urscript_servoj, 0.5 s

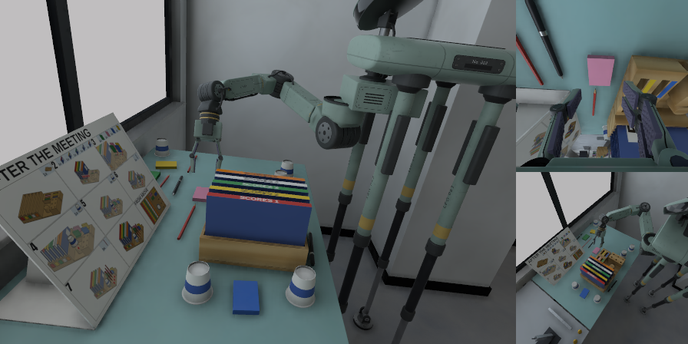R joints 60 104 -86 118 -57 65 137, 639 117 869, -5 47 -88, -99 -11 0, 64. Torso joints 586. Base. Camera 460 983 1269, 1 -91 -41, -99 -6 10
servoj([1.0499, 1.8220, -1.5005, 2.0553, -0.9863, 1.1373, 2.3898])
rq_move(119)
set_torso([0.586])
set_base([0.000, 0.000, 0.0000])

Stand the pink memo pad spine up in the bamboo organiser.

servoj([1.0706, 1.8273, -1.5175, 2.0691, -1.0082, 1.1105, 2.4181])
